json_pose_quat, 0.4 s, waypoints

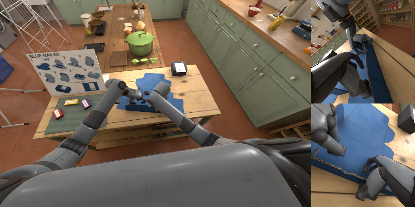R 453 -72 797, -45 21 -87, 79 -36 -50, 17, tips 19 23 106, 26 69 108, 6 44 75, -13 40 67. L 517 57 817, 0 -4 -100, -4 100 -4, 23, tips 21 -19 108, 26 -72 109, 6 -44 75, -13 -40 67. Head -8 59. Camera 115 -9 1447, 51 -7 -85, -14 -99 0
{"right": {"position": [0.453, -0.072, 0.797], "rotation": [0.218, -0.812, -0.524, 0.137], "gripper": 0.017, "thumb": [0.019, 0.023, 0.106], "index": [0.026, 0.069, 0.108], "middle": [0.006, 0.044, 0.075], "ring": [-0.013, 0.040, 0.067]}, "left": {"position": [0.517, 0.057, 0.817], "rotation": [0.001, 0.019, -1.000, 0.019], "gripper": 0.023, "thumb": [0.021, -0.019, 0.108], "index": [0.026, -0.072, 0.109], "middle": [0.006, -0.044, 0.075], "ring": [-0.013, -0.040, 0.067]}, "head": [-0.140, 1.027]}

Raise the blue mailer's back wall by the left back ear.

{"right": {"position": [0.450, -0.074, 0.788], "rotation": [0.229, -0.812, -0.514, 0.155], "gripper": 0.018, "thumb": [0.021, 0.025, 0.106], "index": [0.027, 0.075, 0.111]}, "left": {"position": [0.555, 0.069, 0.821], "rotation": [0.002, -0.012, -1.000, 0.020], "gripper": 0.021, "thumb": [0.018, -0.019, 0.108], "index": [0.027, -0.072, 0.109]}}
